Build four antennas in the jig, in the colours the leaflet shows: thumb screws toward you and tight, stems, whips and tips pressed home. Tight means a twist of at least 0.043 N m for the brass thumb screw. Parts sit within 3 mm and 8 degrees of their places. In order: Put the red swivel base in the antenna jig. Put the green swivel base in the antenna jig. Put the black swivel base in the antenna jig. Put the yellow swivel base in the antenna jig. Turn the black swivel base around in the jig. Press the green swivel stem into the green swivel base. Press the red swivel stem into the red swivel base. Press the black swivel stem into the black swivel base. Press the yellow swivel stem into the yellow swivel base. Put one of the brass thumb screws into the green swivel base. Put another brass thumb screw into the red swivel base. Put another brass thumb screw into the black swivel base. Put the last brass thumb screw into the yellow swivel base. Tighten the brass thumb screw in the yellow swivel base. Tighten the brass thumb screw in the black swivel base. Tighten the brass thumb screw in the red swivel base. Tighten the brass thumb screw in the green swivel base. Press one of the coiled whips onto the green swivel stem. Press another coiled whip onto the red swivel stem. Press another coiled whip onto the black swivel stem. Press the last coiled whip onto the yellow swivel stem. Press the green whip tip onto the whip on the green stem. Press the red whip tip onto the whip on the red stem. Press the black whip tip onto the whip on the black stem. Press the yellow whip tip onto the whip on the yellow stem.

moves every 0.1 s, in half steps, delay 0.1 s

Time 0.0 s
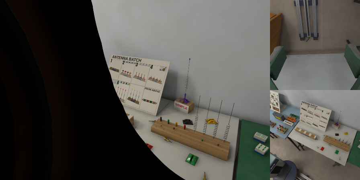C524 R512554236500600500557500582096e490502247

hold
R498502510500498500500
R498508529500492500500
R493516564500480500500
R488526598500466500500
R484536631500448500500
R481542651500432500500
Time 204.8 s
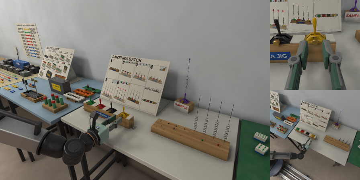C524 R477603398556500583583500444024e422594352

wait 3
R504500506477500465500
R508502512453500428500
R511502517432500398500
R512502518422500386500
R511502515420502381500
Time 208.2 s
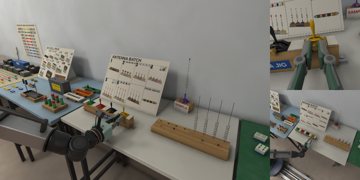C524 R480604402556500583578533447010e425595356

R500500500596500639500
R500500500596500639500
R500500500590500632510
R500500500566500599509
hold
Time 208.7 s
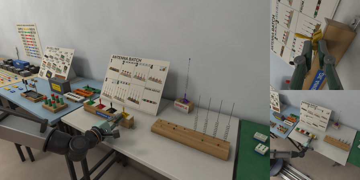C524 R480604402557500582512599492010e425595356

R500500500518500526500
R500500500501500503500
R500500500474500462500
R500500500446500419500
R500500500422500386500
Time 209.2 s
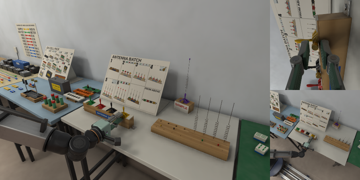C524 R480604402557500582503600498019e424594356

R500500500412500369500
R500500500405500364500
R500500500404500361500
R500500500404500361500
R500500500405500360500
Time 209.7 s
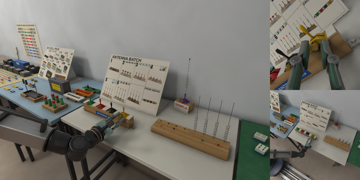C524 R480604402557500582568557453019e424595356

R500500500405498360500
R500500500405498360500
R500500500405500360500
R500500500407500360500
R500500500407500360500
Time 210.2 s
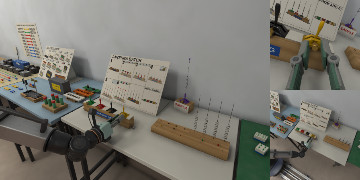C524 R480604402556500583567441455019e425595356

R500500500405500360500
R500500500405500360500
R500500500408500367488
R500500500433500403500
R500500500461500442500
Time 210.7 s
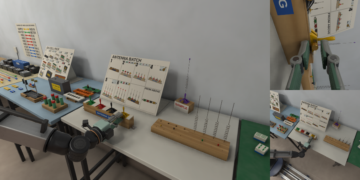C524 R480604402556500583486401509011e425595356

hold
R500500500499500497500
R500500500526500538496
R500500500554500581500
R500500500578500614500
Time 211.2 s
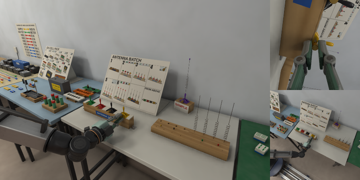C524 R480604402556500583478403514010e425595356

R500500500588500631500
R500500500592500637500
R500500500593500640500
R500500500595500640500
R500500500595500640500
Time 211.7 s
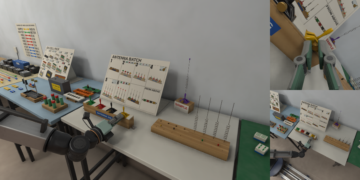C524 R480604402556500583558429461010e425595356

R500500500595500640500
R500500500595500640500
R500500500595500640500
R500500500595500640500
R500500500595500640500
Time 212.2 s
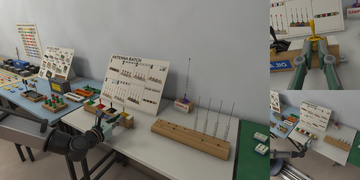C524 R480604402556500583581522445010e425595356

R500500500593500640500
R499500502593500640500
R500500500590500632500
R500500500566502599500
R500500500539500558500
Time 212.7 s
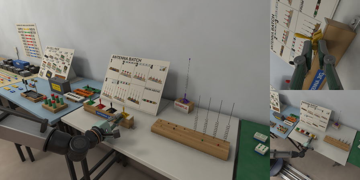C524 R480604402556500583519597487010e425594356

hold
hold
hold
hold
R500500500500500500510
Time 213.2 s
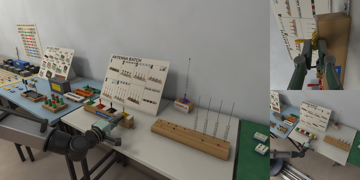C524 R480604402556500583494600504010e425594356

R500500500500500500509
hold
hold
R500500500496500494500
R500500500473500459500
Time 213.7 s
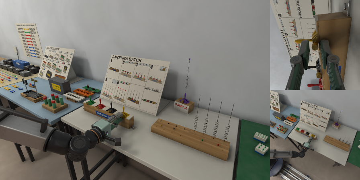C524 R480604402556500583494600503019e425594356

R498500499446500419500
R498500499423500384500
R498500499412500369500
R500500500408500363500
R500500500407500360500
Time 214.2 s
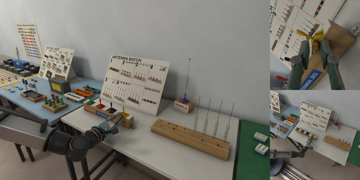C524 R480604402556500583556573462019e425595356

R500500500407500360500
R500500500407500360500
R500500500405500360500
R500500500405500360500
R500500500405500360500
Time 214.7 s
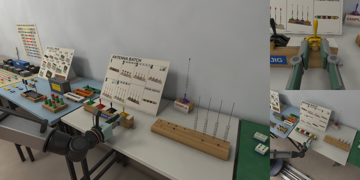C524 R480604402556500583579471446019e425595356

R500500500405500360500
R500500500405500360500
R500500500405500360500
R500500500407500360500
R500500500410500368488
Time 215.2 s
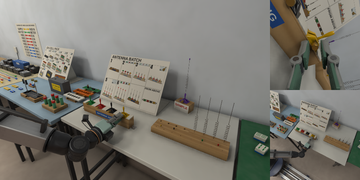C524 R480604402556500583512401491019e425595356

R500500500433500403500
R500500500461500442500
hold
hold
hold
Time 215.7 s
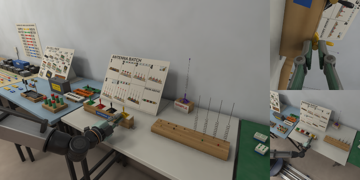C524 R480604402556500583470407520010e425595356

R500500500504500506496
R500500500527500541500
R500500500554500581500
R500500500578500614500
R500500500588500631500
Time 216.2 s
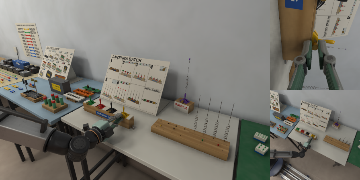C524 R480604402556500583492400505010e425595356

R500500500592500637500
R500500500593500640500
R500500500595500640500
R500500500595500640500
R499500502595500640500
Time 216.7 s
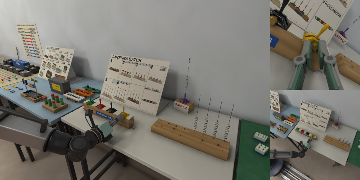C524 R480604402556500583570446453010e425595356

R499500502595500640500
R499500502595500640500
R500500500595500640500
R500500500596500639500
R500500500594500638500
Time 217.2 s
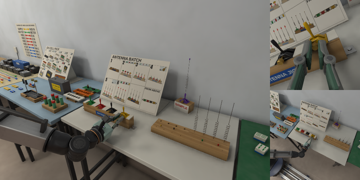C524 R480604402556500583570553452010e425595356

R500500500594500638500
R500500500589500634510
R500500500566500599509
R500500500541500559500
R500500500518500526500
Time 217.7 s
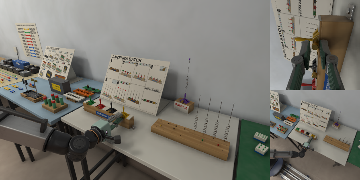C524 R480604402556500583501600499020e425595356

R500500500501500503500
R500500500472500461500
R500500500446500419500
R500500500422500386500
R500500500412500369500
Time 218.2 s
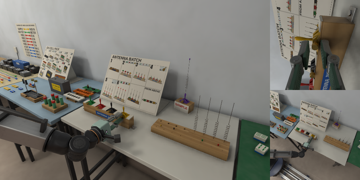C524 R480604402556500583517598488019e424594356

R500500500408500363500
R500500500407500360500
R500500500405500360500
R500500500405500360500
R500500500404500361500
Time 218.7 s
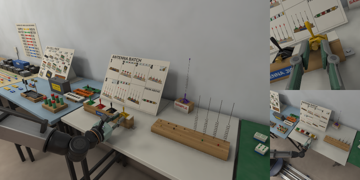C524 R480604402556499583582515445019e425595356

R500500500404500361500
R500500500405500360500
R500500500405500360500
R500500500405500360500
R500500500405500360500
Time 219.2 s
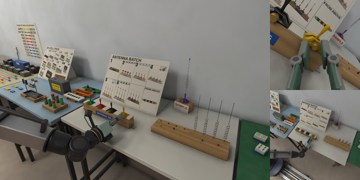C524 R480604402556500583554424463019e425595356

R500500500404500361500
R500500500410500368488
R500500500433500403500
R500500500461500442500
hold
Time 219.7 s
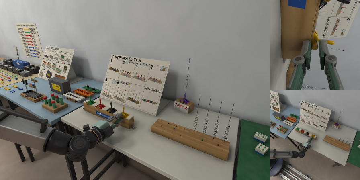C524 R480604402556500583473405518011e425595356

R500500500499500497500
R500500500526500538500
R500500500554500581496
R500500500578500614500
R500500500588500631500
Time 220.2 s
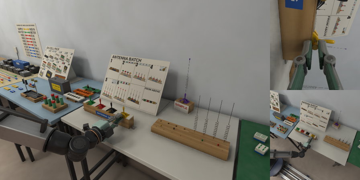C524 R480604402556500583501400500010e425595356

R500500500593500635500
R500500500596500639500
R500500500596500639500
R500500500595500640500
R500500500595500640500
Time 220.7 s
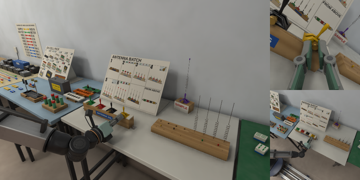C524 R480604402556500583574456449010e425595356

R500500500595500640500
R500500500595500640500
R500500500595500640500
R500500500595500640500
R500500500595500640500
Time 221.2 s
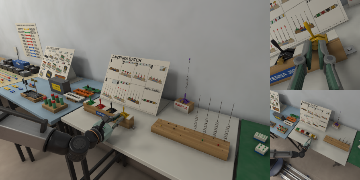C524 R480604402556500583565562456010e425595356

R500500500595500640500
R500500500590500632500
R500500500566500599500
hold
hold
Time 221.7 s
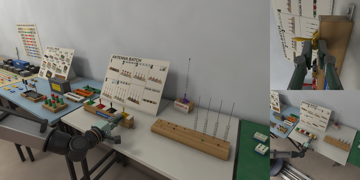C524 R480604402556500583498600502010e425595356

hold
hold
hold
R500500500500500500510
R500500500500500500509
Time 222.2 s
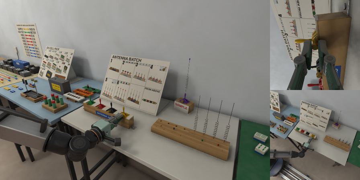C524 R480604402556500583494600504013e425594356

hold
hold
R500500500496500494500
R499500502473500459500
R499500502446500419500
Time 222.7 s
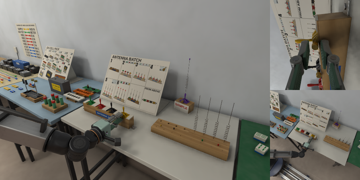C524 R480604402556500583498600501020e425594356

R499500502422500386500
R500500500412500369500
R500500500408500363500
R500500500407500360500
R500500500405500360500
